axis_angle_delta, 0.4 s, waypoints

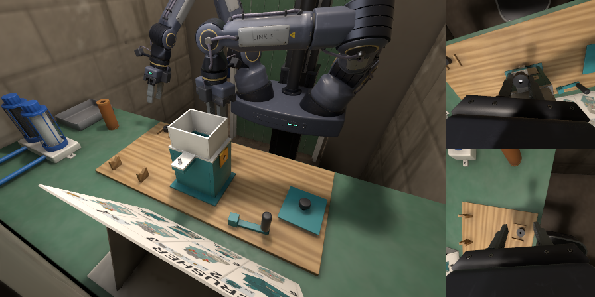R 358 -453 145, 26 -22 -94, -95 -23 -21, 54. L 453 -123 181, 1 0 -100, 34 94 0, 30. Camera 917 147 513, -68 -37 -63, -46 89 -2

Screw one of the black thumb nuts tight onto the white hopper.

right position: 0.0 0.0 0.0
left position: 0.0 0.0 0.0; rotation: 0.03 -0.01 -1.00 10.1; gripper: 0.0
